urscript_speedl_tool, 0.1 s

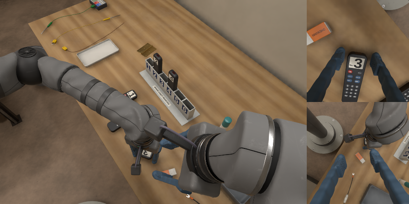R 19 440 132, -37 89 25, 25 -17 95, 50. L -38 712 231, 0 100 0, -94 0 34, 54. Camera 736, -1 85 53, 100 2 0

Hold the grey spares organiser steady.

speedl(in_tool([0.000, 0.000, 0.000, 0.00, 0.00, 0.00]), a=5) # right
rq_move(153) # right
speedl(in_tool([0.000, 0.000, 0.000, 0.00, 0.00, 0.00]), a=5) # left
rq_move(213) # left
